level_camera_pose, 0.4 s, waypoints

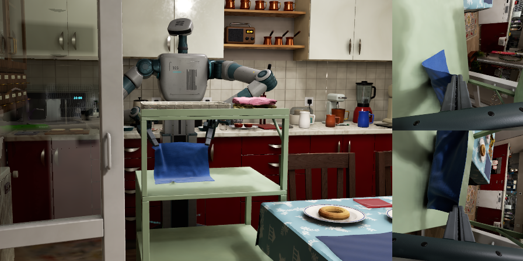R -200 338 2190, 45 54 -71, 12 -82 -56, 2. L 60 340 2243, -18 54 -82, 11 -82 -56, 2. Base. Camera 1301, 0 12 99, 100 -1 0
R450584797545554429512418444002 L515585811482554418511418444002 B500500500

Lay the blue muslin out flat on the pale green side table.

R444613826549555432511419443000 L509613840482555419512419442000
